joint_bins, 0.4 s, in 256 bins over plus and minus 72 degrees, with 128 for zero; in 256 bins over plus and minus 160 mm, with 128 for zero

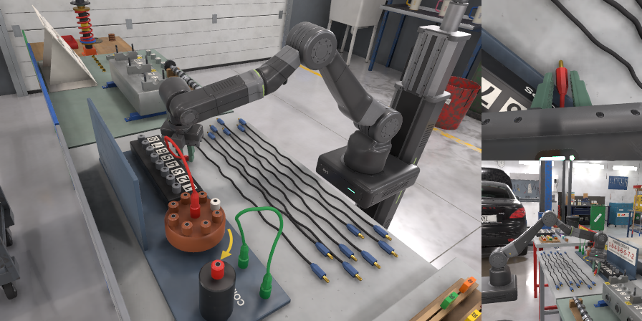R joints 8 58 46 -10 84 -51, 691 -190 28, -16 -15 -98, -71 71 0, 23. Torso joints 337. Base. Camera 1021 575 590, -47 -68 -57, -84 53 6

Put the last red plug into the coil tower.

128 128 128 128 128 128 1 128 128 128 128
